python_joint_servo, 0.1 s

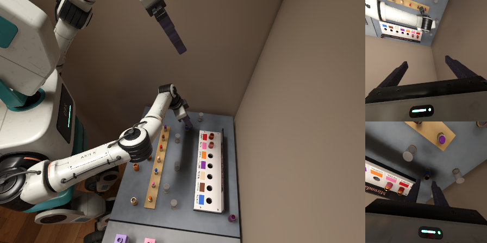R joints 94 -5 -105 59 -102 68 -112, 619 62 68, 42 1 -91, -2 100 0, 38. L joints 139 -3 -85 35 98 -108 40, 533 39 550, 50 0 -87, 0 100 0, 128. Torso joints 316. Base. Camera 383 -514 858, 21 58 -79, 96 -28 5
right.servo_j([1.642, -0.095, -1.838, 1.026, -1.776, 1.188, -1.955])
right.gripper.move(0.038)
left.servo_j([2.431, -0.051, -1.488, 0.602, 1.716, -1.880, 0.693])
left.gripper.move(0.128)
torso.move(0.316)
base.move(0.000, 0.000, 0.000)

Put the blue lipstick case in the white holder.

right.servo_j([1.625, -0.095, -1.847, 1.023, -1.787, 1.173, -1.950])
left.servo_j([2.431, -0.052, -1.488, 0.600, 1.716, -1.880, 0.691])
